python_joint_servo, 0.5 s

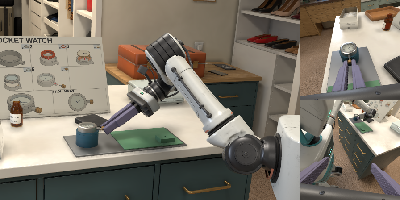R joints 127 63 -66 101 -28 93 -18, 275 -154 290, -2 75 -66, 100 0 -3, 128. L joints -25 137 1 95 -87 99 133, 328 624 52, -42 71 -57, 86 51 0, 11. Torso joints 204. Base. Camera -938 374 527, 96 9 -28, 12 -99 7
right.servo_j([2.211, 1.093, -1.149, 1.769, -0.488, 1.627, -0.308])
right.gripper.move(0.128)
left.servo_j([-0.429, 2.398, 0.015, 1.664, -1.525, 1.724, 2.324])
left.gripper.move(0.011)
torso.move(0.204)
base.move(0.000, 0.000, 0.000)

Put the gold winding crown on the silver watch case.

left.servo_j([-0.412, 2.387, -0.004, 1.666, -1.539, 1.718, 2.314])
left.gripper.move(0.000)
